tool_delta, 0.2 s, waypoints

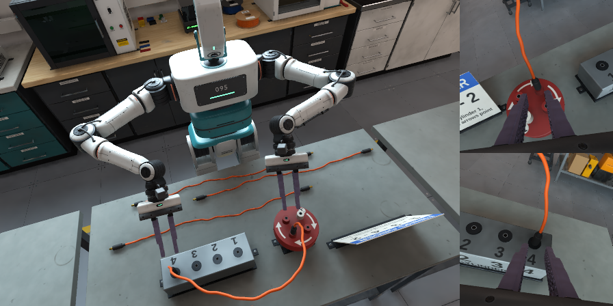R -263 810 299, 13 68 -72, -94 -14 -31, 30. L 130 764 414, 7 73 -68, -100 10 0, 30. Base. Camera 951, -7 76 65, 100 9 0

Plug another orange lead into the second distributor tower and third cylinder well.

R490497497493494475500 L483499482505500527500
